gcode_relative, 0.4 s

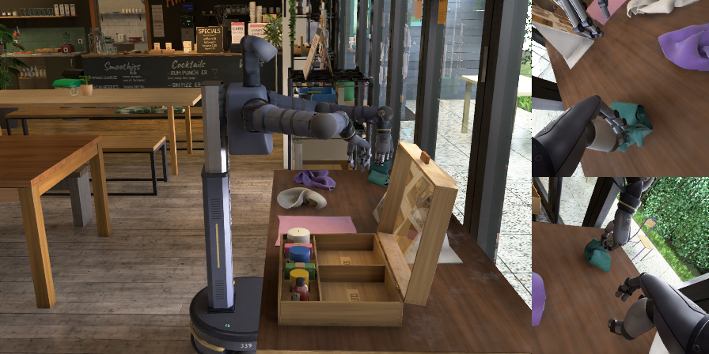R 479 -124 143, 0 0 -100, 91 43 0, 40, tips 15 19 124, 23 74 126, 6 74 125, -10 40 66, -22 39 59. L 619 74 86, 6 33 -94, 17 93 33, 1, tips 14 -35 125, 24 -50 126, 6 -52 126, -10 -43 56, -22 -42 51. Base. Camera 45 -2206 743, 3 95 -30, 100 -3 -2

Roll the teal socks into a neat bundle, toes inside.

T1 G91 G1 X0.0 Y0.0 Z0.0 A0.0 B0.0 C0.0 S40.2
T2 G91 G1 X-3.6 Y-20.4 Z-6.5 A5.2 B-1.4 C-1.7 S0.0
